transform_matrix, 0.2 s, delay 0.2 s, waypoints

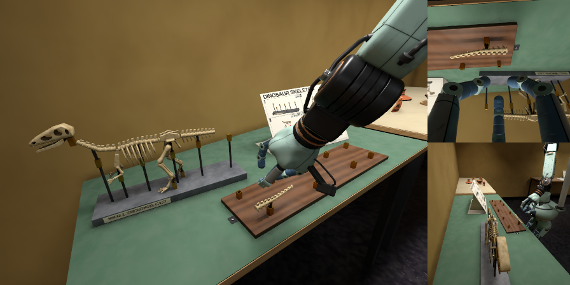R 362 292 150, 59 3 -81, 43 84 35, 34, tips 0 -25 147, 21 13 147, -22 13 147. Base. Camera 70 576 408, 82 -41 -39, -48 -87 -9
matrix: -0.684 0.426 0.592 0.362 0.549 0.835 0.032 0.292 -0.481 0.347 -0.805 0.150; gripper: 0.034; thumb: 0.000 -0.025 0.147; index: 0.021 0.013 0.147; middle: -0.022 0.013 0.147
base: 0.000 0.000 0.000

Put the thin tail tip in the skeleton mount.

matrix: -0.716 0.403 0.570 0.347 0.515 0.856 0.041 0.277 -0.471 0.323 -0.821 0.115; gripper: 0.033; middle: -0.021 0.013 0.147
